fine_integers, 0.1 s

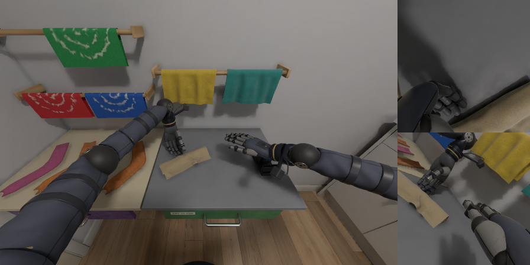R 507 -182 882, 28 25 -93, 69 62 37, 30, tips 55 104 75, 26 144 97, 4 154 102, -17 145 98, -40 123 86. L 586 82 841, -67 -45 -59, -49 -33 81, 59, tips 15 -9 124, 21 -85 125, 5 -80 123, -12 -88 121, -28 -87 109. Base. Head 0 39. Camera 134 -1 1318, 78 0 -63, 0 -100 0
50683,-18220,88200,11980,26862,5205,3007,5524,10361,7469,2642,14366,9671,428,15368,10173,-1735,14507,9755,-4010,12251,8556,58616,8160,84132,19901,-10638,-5414,5884,1456,-892,12422,2093,-8530,12509,490,-8023,12311,-1169,-8780,12093,-2767,-8651,10896,0,0,0,-8,6808

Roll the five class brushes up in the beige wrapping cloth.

50813,-18170,88164,11985,26873,5188,3001,5526,10353,7526,2648,14379,9656,440,15293,10246,-1729,14504,9759,-4024,12174,8621,58910,8504,84197,20719,-11074,-4994,7094,1450,-839,12424,2092,-8945,12495,490,-10122,12311,-1269,-8780,12093,-2763,-8676,10885,-2,0,-1,-18,6805
